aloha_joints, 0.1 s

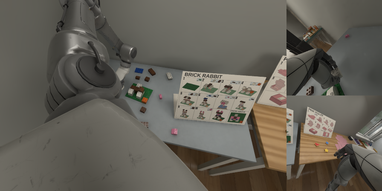R joints 23 47 -4 126 40 -100 34, 589 -381 355, 0 0 -100, 100 -2 0, 104, tips 9 -10 133, 25 112 135, 7 113 135, -11 113 131. L joints 53 86 -117 76 -53 65 1, 286 599 86, 0 0 -100, 92 39 0, 25, tips 15 -29 134, 24 -71 135, 5 -70 135, -11 -47 60. Torso joints 829. Base. Head 55 55. Camera 96 60 767, 33 47 -82, 82 -57 0
[0.930, 1.497, -2.047, 1.335, -0.924, 1.142, 0.024, 0.24, 0.015, -0.029, 0.134, 0.024, -0.071, 0.135, 0.005, -0.070, 0.135, -0.011, -0.047, 0.060, 0.400, 0.812, -0.063, 2.191, 0.704, -1.742, 0.592, 1.00, 0.009, -0.010, 0.133, 0.025, 0.112, 0.135, 0.007, 0.113, 0.135, -0.011, 0.113, 0.131, 0.829, 0.000, 0.000, 0.000, 0.959, 0.961]

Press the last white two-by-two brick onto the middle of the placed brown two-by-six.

[0.985, 1.438, -2.033, 1.299, -0.877, 1.194, 0.113, 0.10, 0.021, -0.073, 0.113, 0.022, -0.046, 0.126, 0.006, -0.050, 0.126, -0.011, -0.047, 0.060, 0.399, 0.812, -0.063, 2.191, 0.704, -1.741, 0.592, 1.00, 0.009, -0.010, 0.133, 0.025, 0.112, 0.135, 0.007, 0.113, 0.135, -0.011, 0.113, 0.131, 0.830, 0.000, 0.000, 0.000, 0.958, 0.961]
